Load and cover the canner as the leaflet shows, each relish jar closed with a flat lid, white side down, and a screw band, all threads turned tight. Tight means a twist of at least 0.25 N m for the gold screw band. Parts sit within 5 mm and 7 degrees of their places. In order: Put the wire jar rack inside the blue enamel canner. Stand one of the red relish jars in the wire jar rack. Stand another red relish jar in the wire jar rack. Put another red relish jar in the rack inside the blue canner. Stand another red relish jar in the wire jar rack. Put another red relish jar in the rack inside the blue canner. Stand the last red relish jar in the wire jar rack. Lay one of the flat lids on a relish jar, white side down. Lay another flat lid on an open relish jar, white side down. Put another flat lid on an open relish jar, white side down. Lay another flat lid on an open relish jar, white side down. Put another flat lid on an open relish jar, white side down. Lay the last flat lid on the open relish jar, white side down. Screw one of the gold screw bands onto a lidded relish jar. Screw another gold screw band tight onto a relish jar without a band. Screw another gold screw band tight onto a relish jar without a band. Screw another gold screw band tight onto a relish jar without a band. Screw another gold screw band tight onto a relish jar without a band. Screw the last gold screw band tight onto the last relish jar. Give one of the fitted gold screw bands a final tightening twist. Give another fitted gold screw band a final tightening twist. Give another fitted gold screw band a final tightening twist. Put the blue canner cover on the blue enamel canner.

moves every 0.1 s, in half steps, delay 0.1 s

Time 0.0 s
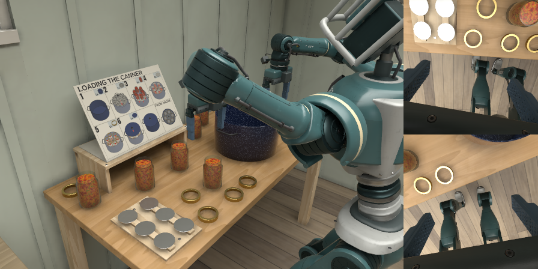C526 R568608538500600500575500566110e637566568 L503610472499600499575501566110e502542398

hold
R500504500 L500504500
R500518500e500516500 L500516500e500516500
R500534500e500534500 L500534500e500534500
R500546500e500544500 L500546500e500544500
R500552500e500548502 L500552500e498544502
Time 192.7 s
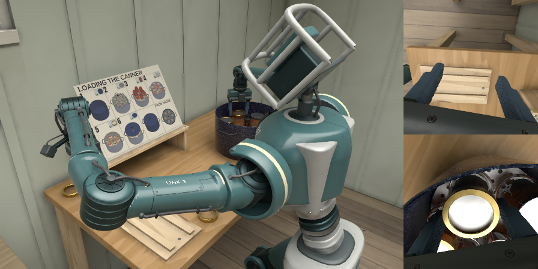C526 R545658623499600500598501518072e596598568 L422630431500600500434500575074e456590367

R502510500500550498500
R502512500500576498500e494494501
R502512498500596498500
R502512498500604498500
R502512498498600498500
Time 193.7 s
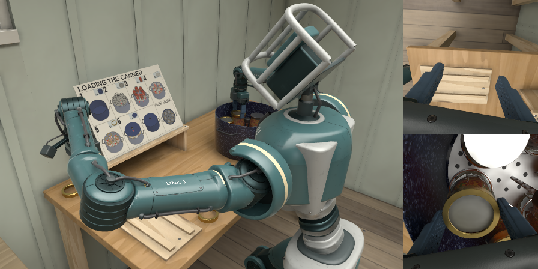C526 R545658623500600500518500402072e596597568 L422630431500600500434500575074e456590367

R502512498498600500500e498494500
R500512498498598500500
R500512498498600500500
R500512498498600500500
R500512498498598500500
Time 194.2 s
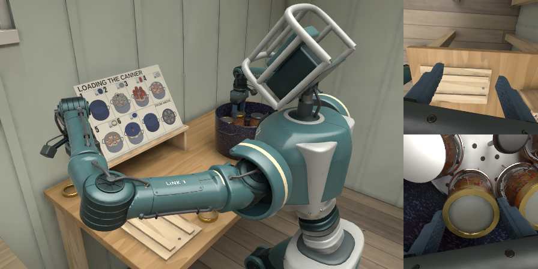C526 R545658623499600500438500422072e596595568 L422630431500600500434500575074e456590367

R500512498500598500500
R500512500500598500500
R500512500498598500500e496496498
R500512500498592500510e496496498
R500512500500558500507e498498500
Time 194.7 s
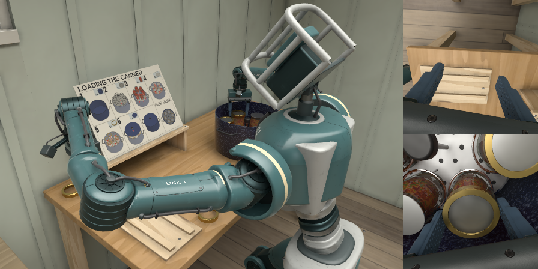C526 R545658622500600501401500512072e595594568 L422630431500600500434500575074e456590367

hold
hold
R500494500
R500478500
R500462500500498500500
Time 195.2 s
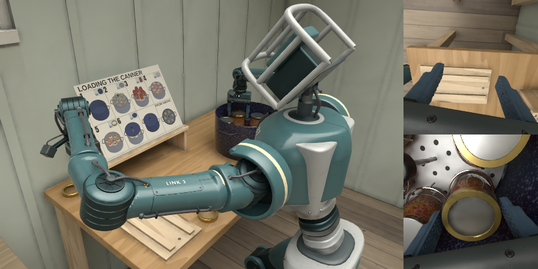C526 R545659623500600501404500528079e596593567 L422630431500600500434500575074e456590367

R500464498500480500500
R500476500500458500500
R502490500498428500500
R500496500498404500479
R502500500500394500500
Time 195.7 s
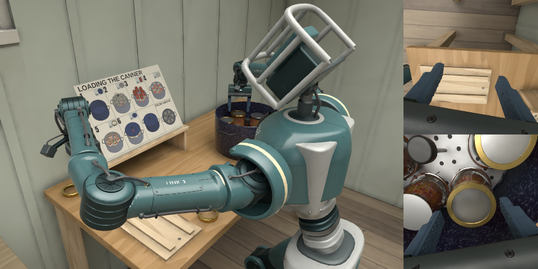C526 R545652622499600500401499487079e596592567 L422630431500600500434500575074e456590367

R502502500500390500500
R502500500500388500500
R502500502500390500500e500498500
R502500500498390500500
R500500502498390500500
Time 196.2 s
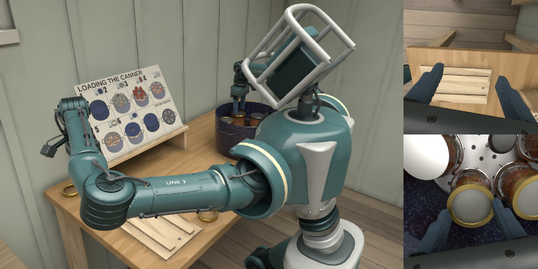C526 R546652623500600500452500412058e597593567 L422630431500600500434500575074e456590367

R500502502500390500500
R500500500500390500500
R500500502500390500500
R500500502498390500500
R500500502498388500500
